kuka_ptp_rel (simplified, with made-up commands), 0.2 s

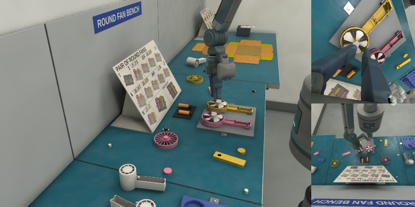R joints 13 47 111 18 36 -65, 479 -61 77, -17 22 -96, -57 77 28, 19. Torso joints 256. Base. Camera 203 977 594, 43 -77 -46, -88 -47 -3

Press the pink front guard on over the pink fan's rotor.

PTP_REL {A1 -5.04, A2 -1.34, A3 -0.49, A4 1.39, A5 0.67, A6 4.82}
GRIP(58.6)
